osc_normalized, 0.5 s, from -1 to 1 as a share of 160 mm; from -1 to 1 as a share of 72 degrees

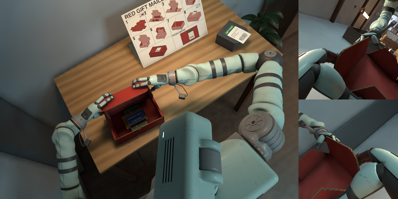R 490 -49 992, 40 64 -66, 25 61 75, 81, tips 12 -11 103, 18 87 105, 3 88 105. L 510 114 992, 24 -71 -66, -9 66 -74, 81, tips 11 10 103, 18 -87 105, 3 -88 105. Base. Camera 53 77 1811, 41 -13 -90, -53 -84 -12

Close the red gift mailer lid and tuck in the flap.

[-0.197, 0.085, -0.136, -0.097, -0.092, 0.131, -0.73, -0.012, 0.018, 0.003, -0.001, -0.021, 0.001, 0.000, -0.014, 0.000, -0.203, -0.031, -0.128, 0.071, -0.107, -0.129, -0.74, 0.008, -0.011, 0.001, 0.000, 0.000, 0.000, 0.000, 0.000, 0.000, 0.000, 0.000, 0.000]
